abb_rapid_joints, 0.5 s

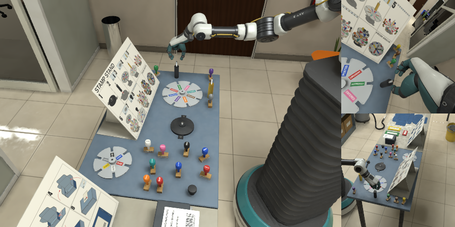R joints 19 45 68 30 -57 20, 482 -623 133, 0 1 -100, 84 -54 0, 35, tips 15 22 124, 24 72 125, 6 72 125, -10 40 66, -21 39 60. Torso joints 445. Base. Camera 855 491 888, -20 -68 -71, -95 30 -1
MoveAbsJ [19.1,45.2,67.5,30.5,-57.2,20.0], vmax, fine, tool0;
g_MoveTo 35.0;
Set_thumb [15.1,21.7,124.3];
Set_index [23.7,71.6,125.4];
Set_middle [6.0,71.9,125.2];
Set_ring [-9.7,40.2,66.2];
Set_little [-21.4,39.0,59.8];
Set_torso [444.9];
Set_base [0.0,0.0,0.0];

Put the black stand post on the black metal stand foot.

MoveAbsJ [19.8,44.0,64.7,29.3,-55.1,19.2], vmax, fine, tool0;
g_MoveTo 35.4;
Set_thumb [15.1,21.6,124.5];
Set_index [23.6,71.9,125.7];
Set_middle [6.0,72.4,125.4];
Set_ring [-9.6,40.1,66.6];
Set_little [-20.6,39.0,59.1];
Set_base [0.0,-0.1,0.0];
